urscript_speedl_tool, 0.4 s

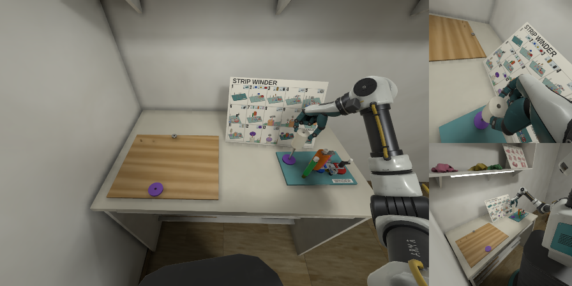R 332 420 455, -16 98 -14, -65 0 76, 25, tips 14 19 124, 15 73 125, 6 45 63, -10 43 56, -22 42 51. Base. Head -8 43. Camera 598, 0 72 69, 100 0 0

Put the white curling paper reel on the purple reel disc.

speedl(in_tool([-0.003, 0.001, 0.012, 0.00, 0.00, 0.00]), a=5)
rq_move(230)
set_thumb([0.003, 0.001, 0.001])
set_index([0.000, 0.000, 0.000])
set_middle([0.000, 0.000, 0.000])
set_ring([0.000, 0.000, 0.000])
set_little([0.000, 0.000, 0.000])
set_base([0.000, 0.000, 0.000])
set_head([0.00, 0.00])
